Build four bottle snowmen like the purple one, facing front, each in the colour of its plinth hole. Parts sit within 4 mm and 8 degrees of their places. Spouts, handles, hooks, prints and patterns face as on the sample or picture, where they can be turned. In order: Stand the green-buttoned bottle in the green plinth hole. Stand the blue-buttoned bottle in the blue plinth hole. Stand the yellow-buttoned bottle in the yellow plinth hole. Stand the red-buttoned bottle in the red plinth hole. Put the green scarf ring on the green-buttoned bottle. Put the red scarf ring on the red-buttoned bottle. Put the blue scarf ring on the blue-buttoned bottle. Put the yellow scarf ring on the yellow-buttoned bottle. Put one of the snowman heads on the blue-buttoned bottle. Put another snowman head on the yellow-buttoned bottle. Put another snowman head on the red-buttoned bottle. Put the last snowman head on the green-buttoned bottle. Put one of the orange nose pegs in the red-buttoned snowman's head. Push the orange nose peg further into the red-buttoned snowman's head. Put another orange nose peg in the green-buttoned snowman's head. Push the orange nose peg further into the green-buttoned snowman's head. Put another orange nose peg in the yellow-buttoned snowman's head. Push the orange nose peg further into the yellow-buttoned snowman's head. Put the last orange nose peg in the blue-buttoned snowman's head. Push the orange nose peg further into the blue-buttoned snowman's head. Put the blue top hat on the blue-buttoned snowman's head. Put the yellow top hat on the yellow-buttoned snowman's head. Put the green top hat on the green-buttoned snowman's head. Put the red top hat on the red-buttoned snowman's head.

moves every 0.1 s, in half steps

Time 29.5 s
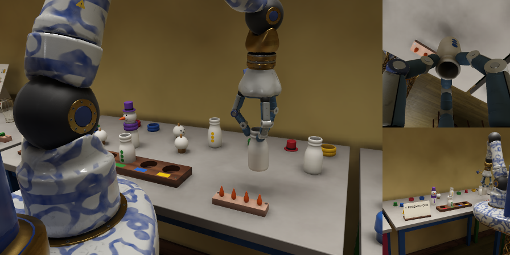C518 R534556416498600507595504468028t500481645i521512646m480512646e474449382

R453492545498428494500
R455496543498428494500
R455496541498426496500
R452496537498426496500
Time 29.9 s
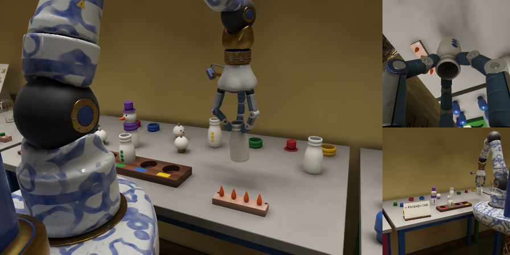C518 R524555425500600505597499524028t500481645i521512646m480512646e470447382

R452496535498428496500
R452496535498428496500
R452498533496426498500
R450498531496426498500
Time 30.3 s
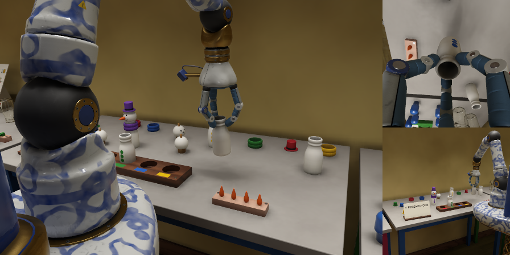C518 R513555433501600502569498572028t500481645i521512646m480512646e468447381

R448498530496428498500
R448498528496428498500
R446500526496426498500i473487484m525486485
R444500526494426498500
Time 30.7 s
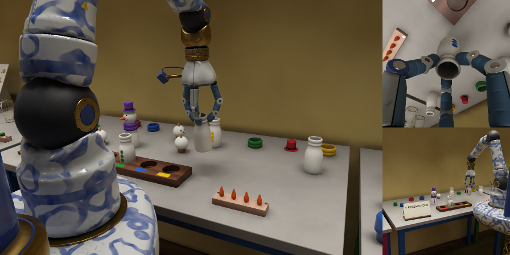C518 R502554439502600500520500598028t500481645i521512646m480512646e465446382

R441500524494428500500
R439502522494428500500
R435504520494428500500
R431506519494428502500
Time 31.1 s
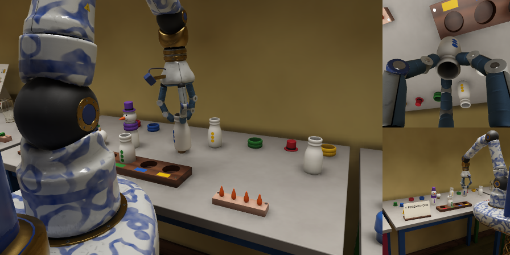C518 R488555444504600497465504594028t500481645i521512646m480512646e463447383

R425508517494430502500
R421512515494434502500
R423522511496442502500
R430530507496454502500
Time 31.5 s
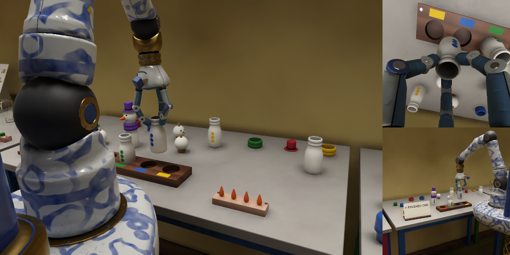C518 R472558447505600495424507565028t500481645i521512646m480512646e460447386

R452534503498472502500
R476534502500488502500
R492520499500498500500
hold
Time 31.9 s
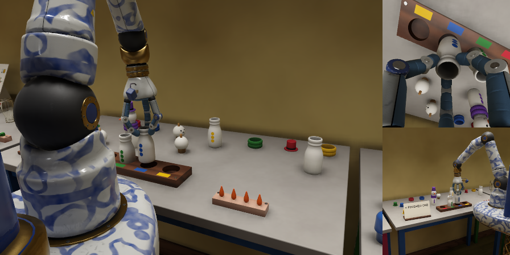C518 R465565448505600494416507554028t500481645i520512646m480512646e459449390

hold
hold
hold
R504508500500498500500t500517491m526487485
R506514500500496500500
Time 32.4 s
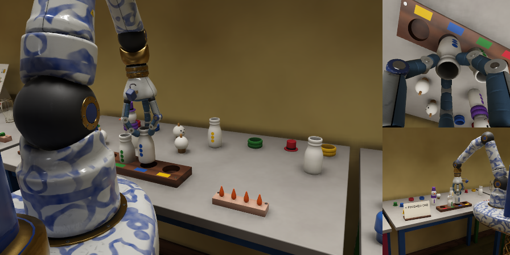C518 R465565448505600494416507554028t500481645i521512646m480512646e459449390

R506516500
R502516500
R500518500
R500518500
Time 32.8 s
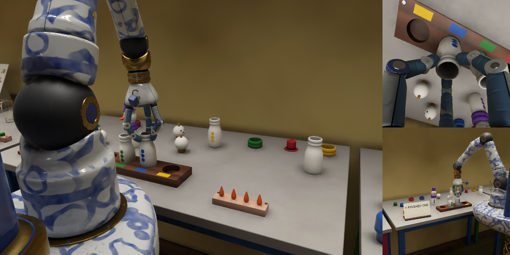C518 R466569448505600494415507553028t500481645i521512646m481512646e460451392

R500516500
R500514500
R500508500
hold
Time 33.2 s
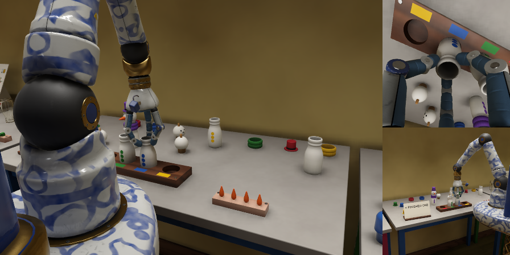C518 R466572448505600494415507553028t500481645i521512646m481512646e460452394

hold
Rt500509496i485493493m514493494
Rt500499500i499500500m501500500
Ri501500500m499500500
Rt500499500i501501500m499501500
Rt500499500i501501500m499501500
R500496500t500498500i501501500m498501500
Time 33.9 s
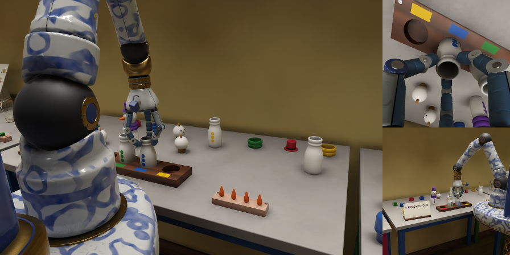C518 R466572448505600494415507553034t500478646i523514646m478514646e460451394

R502476502t500489500i508504500m492504500
R511454509i507504500
R532444528502504500500i505502500m495502500
R554446551502506500500t500497500i501500500
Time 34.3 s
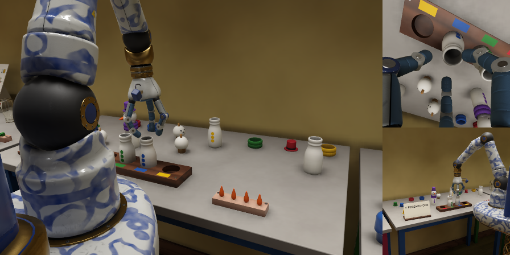C518 R469564451505600495416507554050t500468646i530517646m471517646e460450391

R569458566502508500500t500498501
R577470573502510502500
R581478573502514502500
R581484575504516502500
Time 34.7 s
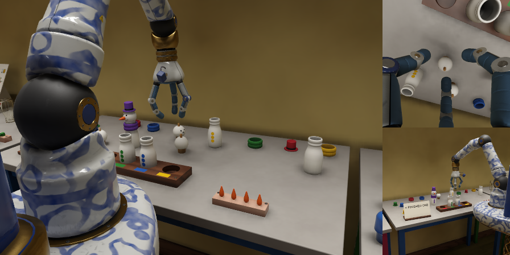C518 R485556466503600496421505561052t500466647i530517646m471517646e467455399

R579490575506514502500
R581494577506514502500
R581500577504514502500
R577508575504512500500
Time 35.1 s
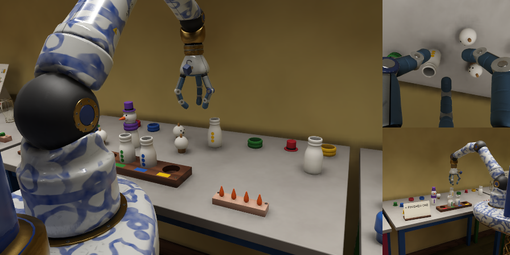C518 R503554482501600498428502569052t500466647i530517646m471517646e476467411

R569522566504510500500
R556532554504508500500
R536536534504504500500
R517534517
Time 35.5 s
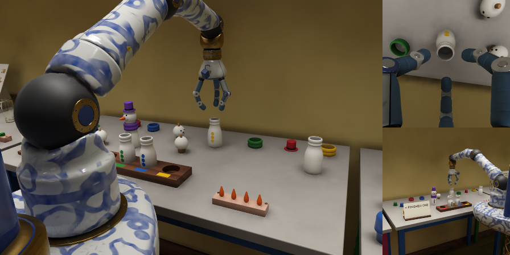C518 R515561494500600499432500573052t500466647i529517646m471517646e484483420

R504520506
hold
hold
hold
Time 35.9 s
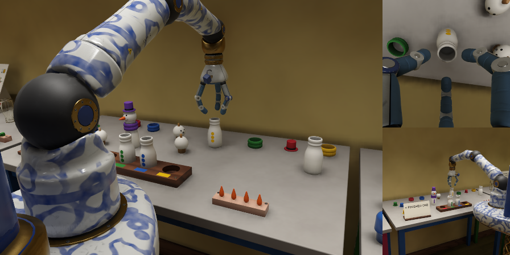C518 R516563495500600500432500573052t500466647i529517646m471517646e484485421

R496522498
R496544494
R496546494
R498536498
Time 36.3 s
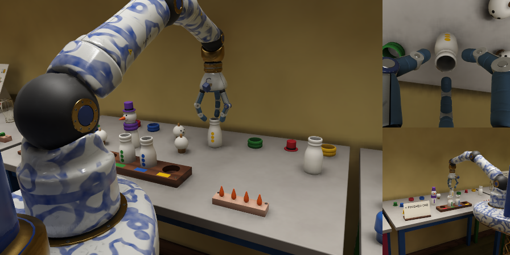C518 R515570494500600500432500573052t500466647i529517646m471517646e484486421

R500520500
hold
hold
hold
R500500498t500503500i498499500m502499500
